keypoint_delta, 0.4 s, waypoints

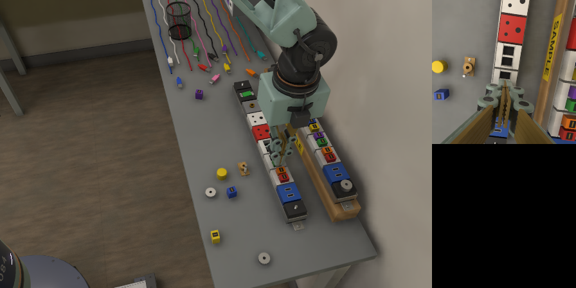R 159 751 561, 0 100 0, 97 0 25, 0. Base. Camera 817, 1 78 62, 100 -1 0

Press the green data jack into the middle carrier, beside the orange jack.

R501527500498499500498500500 B501500500
